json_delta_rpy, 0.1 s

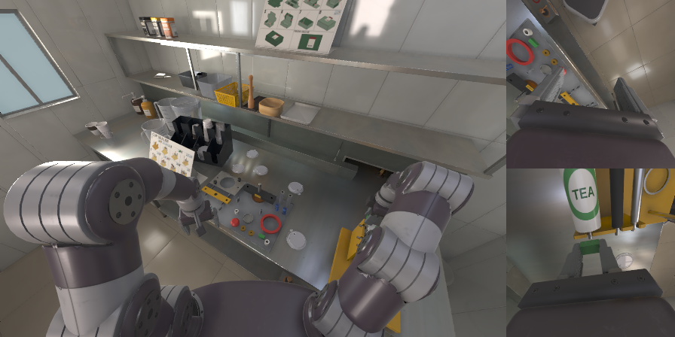R 398 -494 229, 0 0 -100, -86 51 0, 33. L 322 186 296, 1 0 -100, -28 96 0, 94. Base. Camera 24 -1 882, 72 0 -69, 0 -100 0

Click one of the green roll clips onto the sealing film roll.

{"right": {"position": {"x": 0.1, "y": -1.8, "z": -14.3}, "rotation": {"roll": 0.0, "pitch": 0.1, "yaw": -0.5}, "grip": 0.01}}
